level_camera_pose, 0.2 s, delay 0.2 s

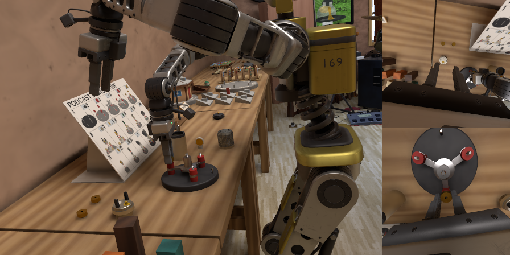R -115 366 973, 0 100 0, -11 0 -99, 26. L -222 109 786, -31 94 13, 37 0 93, 32. Base. Camera 1256, -4 28 96, 99 13 0
R471592493500600500489500401026 L445527447469594513537500593032 B500500500

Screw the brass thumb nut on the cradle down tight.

R471591494500600500416500446018
